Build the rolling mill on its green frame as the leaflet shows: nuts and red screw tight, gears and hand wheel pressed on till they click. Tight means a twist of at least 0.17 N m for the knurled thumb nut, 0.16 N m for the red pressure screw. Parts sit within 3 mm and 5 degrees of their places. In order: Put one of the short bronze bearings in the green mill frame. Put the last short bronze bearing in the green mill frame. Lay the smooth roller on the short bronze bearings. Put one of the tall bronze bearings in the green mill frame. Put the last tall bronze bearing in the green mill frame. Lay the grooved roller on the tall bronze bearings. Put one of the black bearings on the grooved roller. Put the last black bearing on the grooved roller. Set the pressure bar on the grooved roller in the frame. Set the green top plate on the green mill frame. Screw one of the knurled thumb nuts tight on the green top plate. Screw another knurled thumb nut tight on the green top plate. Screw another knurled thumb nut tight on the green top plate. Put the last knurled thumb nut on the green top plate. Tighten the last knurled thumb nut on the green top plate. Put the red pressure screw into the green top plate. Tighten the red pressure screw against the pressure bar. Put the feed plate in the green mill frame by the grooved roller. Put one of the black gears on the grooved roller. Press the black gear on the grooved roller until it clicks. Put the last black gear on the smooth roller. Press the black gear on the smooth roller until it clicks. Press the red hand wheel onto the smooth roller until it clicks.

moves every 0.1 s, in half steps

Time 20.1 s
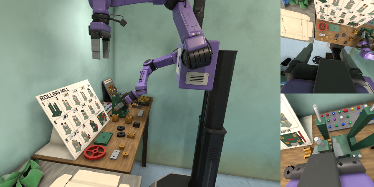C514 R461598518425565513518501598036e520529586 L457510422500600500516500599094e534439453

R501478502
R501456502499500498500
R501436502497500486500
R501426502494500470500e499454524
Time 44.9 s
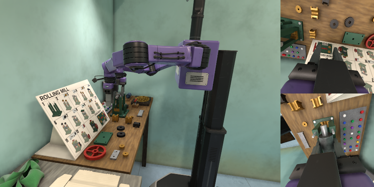C514 R463581530500600499402500518043e524535587 L456579478500600500483500401041e493504405

R502582499
R504570499
R503546501
hold
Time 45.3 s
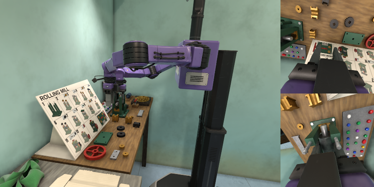C514 R463593529500600499402500518043e526541586 L456579478500600500483500401041e493504405

hold
hold
hold
hold
R502494499
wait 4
R502492499
hold
hold
R502494499503500501500
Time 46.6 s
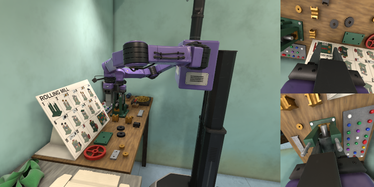C514 R464593530500600499402500517043e526541585 L456579478500600500483500401041e493504405

R504496500503498501500
R504498500
R504500500
R503502501
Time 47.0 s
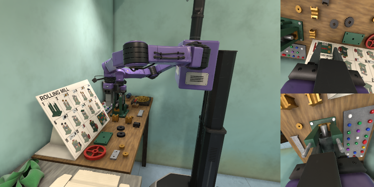C514 R464594530500600500401500517043e527541586 L456579478500600500483500401041e493504405

R503502501
R501502502
R502504499
R502504499
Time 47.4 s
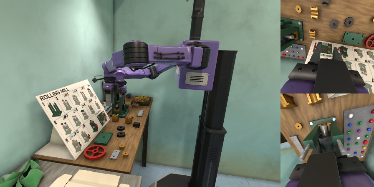C514 R464595530500600500401500517043e527542586 L456579478500600500483500401041e493504405

R502506499
R502508499
R502510499
R502510499
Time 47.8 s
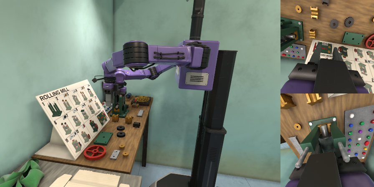C514 R464597530500600500401500517043e527543585 L456579478500600500483500401041e493504405

R500508500
R500506500
R502504499
R502502499
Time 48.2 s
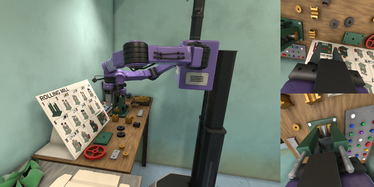C514 R464599530500600500401500517043e528544585 L456579478500600500483500401041e493504405

hold
hold
hold
R502498499500500500510 L502500499
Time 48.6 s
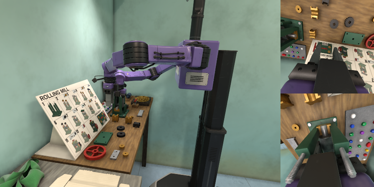C514 R464600530500600500401500517043e528544585 L456579478500600500483500401041e493504405

R502494499500500500507 L504502500
R504478499 L506510510500498500500
R503458501 L511522528500496500500
R500426500 L517538554500492500500
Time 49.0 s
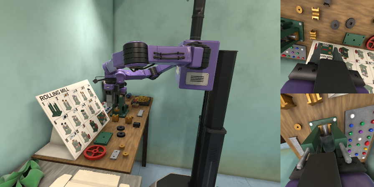C514 R464596530500600500401499517050e527543585 L458581480500600500484500401041e492504406

R498400501 L524554577500490500500
R501384502 L527566588500488500500
R503378503 L528574586500490500500
R504376509 L521570565501492502500e490540562
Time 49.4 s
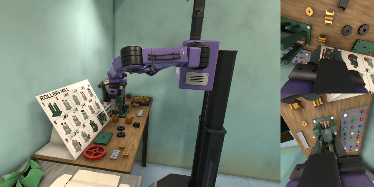C514 R464578530499600500401499517050e524535588 L461591493501600500490500401041e489508417

R506382526 L514562540e497538540
R512406562 L507542519
R518438598
R523482627e560488580
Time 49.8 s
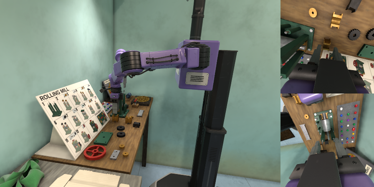C514 R466564540499600500401499517050e525526595 L463597496500600500491500400041e489513422

R525518639e574506578
R527542642
R525552643
R524554641
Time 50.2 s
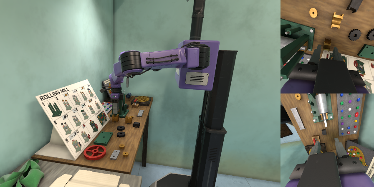C514 R470570562500600500401500517050e537527607 L463597497500600500491500400041e489513422

R524552637
R521544617
R517534592
R511522556
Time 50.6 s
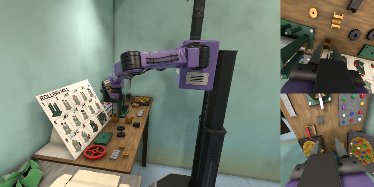C514 R473577580500600500401500517050e548527614 L463597497500600500491500400041e489513422

hold
R502504510
hold
hold
hold
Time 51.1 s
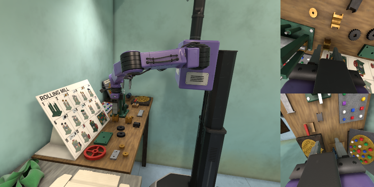C514 R473578582500600500401500517050e550527615 L463597497500600500491500400041e489513422

hold
hold
R499500498
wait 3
L497510499
L494520500
L494530500499502498500
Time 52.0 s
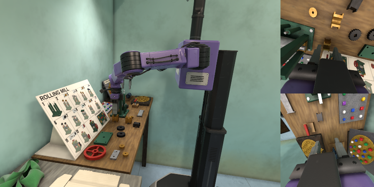C514 R473578582500600500401500517050e550527615 L462598497500600500491500400041e489513422

L494536502
L498538501
L501534502
R500500500 L500522500
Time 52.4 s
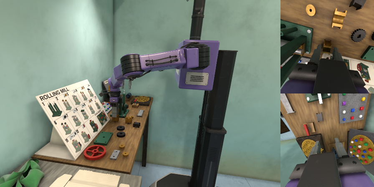C514 R473578582500600500401500517050e550527615 L462604497501600500490500400041e489516424

L500512500
hold
hold
hold
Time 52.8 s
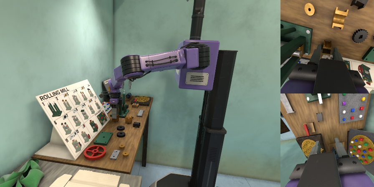C514 R473578582500600500401500517050e550527615 L462606497500600500490500400041e489517425

L500500500500500500471
hold
hold
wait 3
L500480500e500496494
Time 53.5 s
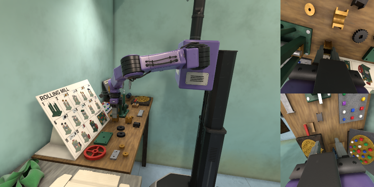C514 R473578582500600500401500517050e550527615 L462606497500600500490500400026e489517425

L499458503e499484487
L498422512e495464493
L499396524500502500500e494448500
L500374537500504500500e491438516
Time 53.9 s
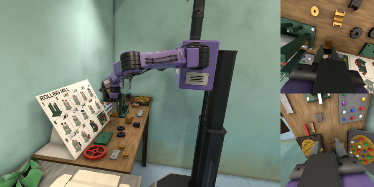C514 R473578582500600500401500517050e550527615 L461595499500600500490500400026e488513424

L501364547500506500500e493434525
Re500500500 L501358551500506500500e496432532
L500358554500506500500e497432540
L501358556500506500500e501432540
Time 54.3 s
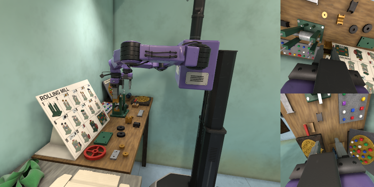C514 R473578582500600500401500517050e550527615 L461573506500600500487500401026e488503428

L501364556500506500500
L501400558500506500500
L501446558500506500500
L501500547
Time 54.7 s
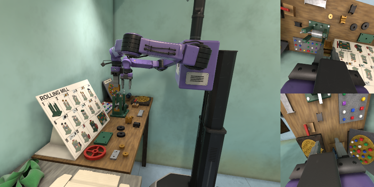C514 R473578582500600500401500517050e550527615 L461559515501600500484500401026e488495435

L500536532500504500500
L500554515e498532518
L500554506e497538510
L501538502e499524503
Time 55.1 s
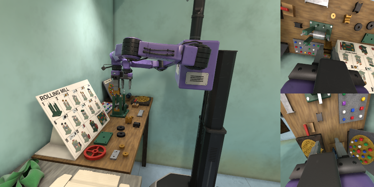C514 R473578582500600500401500517050e550527615 L461566518501600500483500402026e488498440

Le499516503
hold
L502500499
hold
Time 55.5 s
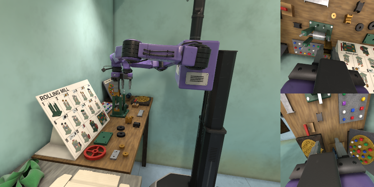C514 R473578582500600500401500517050e550527615 L461568519500600500482500402026e488500440

hold
hold
hold
hold
L503504501500500500505
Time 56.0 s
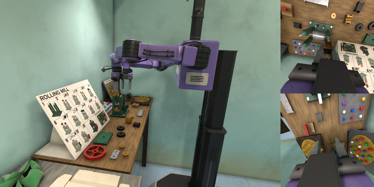C514 R473578582500600500401500517050e550527615 L461568518501600500482500402026e488500440

L504508500
L504516500
L502520499
L502532499
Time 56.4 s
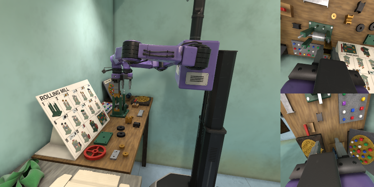C514 R473578582500600500401500517050e550527615 L462570519501600500482500402026e488501440

L500544500
L502554499
L501560497
L501562497
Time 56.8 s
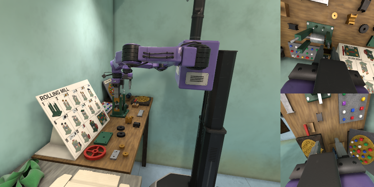C514 R473578582500600500401500517050e550527615 L462579519501600500482500402026e488505441

L499562498e503538503
L501560497
L501554497
L501536497
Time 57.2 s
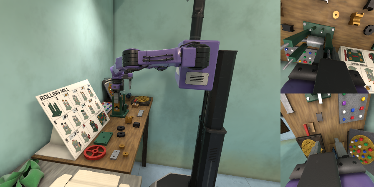C514 R473578582500600500401500517050e550527615 L462589519501600500482500402026e488510442

hold
L499506498
hold
hold
hold
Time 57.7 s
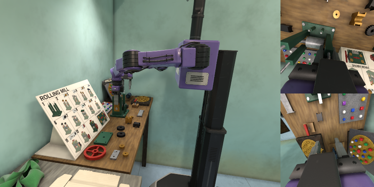C514 R473578582500600500401500517050e550527615 L462591519501600500482500402026e489512443

L502500499500500500510
L502496499500500500506
L502478499
L500456500
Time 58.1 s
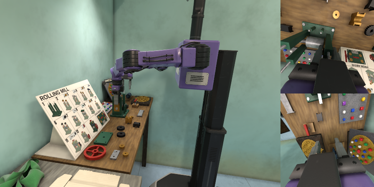C514 R473578582500600500401500517050e550527615 L462589518501600500482500402032e489511442

L500424500e496462489
L502400499e494448485
L506384493e496440480
L516384481500498500503e497434467
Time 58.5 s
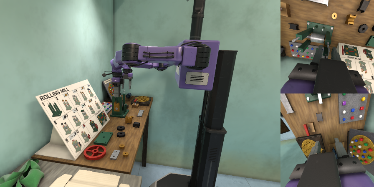C514 R473578582500600500401500517050e550527615 L462574518500600500482500402032e488504440

L541406451500496500500e498440436
L566440422499494498505e502452407
L579494406499492498500
L580544404499492498500
